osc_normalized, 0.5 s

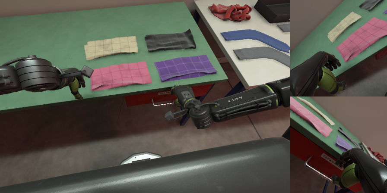R 389 -207 803, 31 1 -95, 95 1 31, 32, tips 15 23 124, 21 70 125, 4 70 125, -12 71 121, -27 73 109. L 412 184 937, -9 1 -100, -100 -2 9, 46, tips 15 -16 124, 21 -77 125, 4 -77 125, -13 -78 122, -27 -80 109. Base. Head -10 60. Camera 88 -12 1391, 49 -8 -87, -17 -99 0

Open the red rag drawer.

[0.012, 0.004, -0.039, -0.001, -0.017, 0.000, 0.33, 0.000, 0.000, 0.000, 0.000, 0.000, 0.000, 0.000, 0.000, 0.000, 0.000, 0.000, 0.000, 0.000, 0.000, 0.000, 0.000, 0.000, 0.000, 0.000, 0.000, 0.000, 0.04, 0.000, 0.000, 0.000, 0.000, 0.000, 0.000, 0.000, 0.000, 0.000, 0.000, 0.000, 0.000, 0.000, 0.000, 0.000, 0.000, 0.000, 0.000, 0.000, 0.000]
